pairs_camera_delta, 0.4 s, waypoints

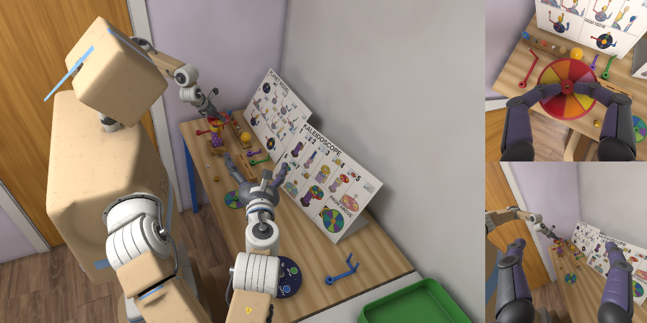R 34 2 807, -2 -65 76, 97 16 16, 126, tips 0 -74 146, 0 74 147. L -106 -195 1446, 39 27 88, 74 48 -47, 16, tips 0 19 130, 0 -14 131. Base. Camera 1098, 2 -71 -70

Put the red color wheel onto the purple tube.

R: position x=+0 y=+0 z=+0 | L: position x=+1 y=+2 z=-2 rotation rx=-0.1 ry=+0.3 rz=+0.3 grip=-15 thumb thumb_x=+0 thumb_y=-3 thumb_z=-1 index index_x=+0 index_y=+7 index_z=-4 | base forward=+0 left=+0 turn_left=+0.0
